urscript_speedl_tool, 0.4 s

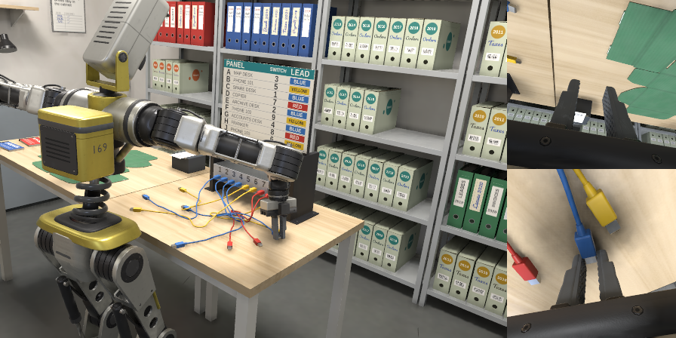R 126 628 1300, 10 98 -19, 89 0 45, 15. L -545 462 1687, 32 87 38, -76 0 65, 29. Base. Camera 647, 2 30 95, 100 -7 0

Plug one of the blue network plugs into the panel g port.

speedl(in_tool([-0.005, -0.047, 0.003, 0.08, 0.00, 0.40]), a=5) # right
rq_move(186) # right
speedl(in_tool([0.000, 0.000, 0.000, 0.00, 0.00, 0.00]), a=5) # left
rq_move(188) # left
set_base([0.000, 0.000, 0.000])
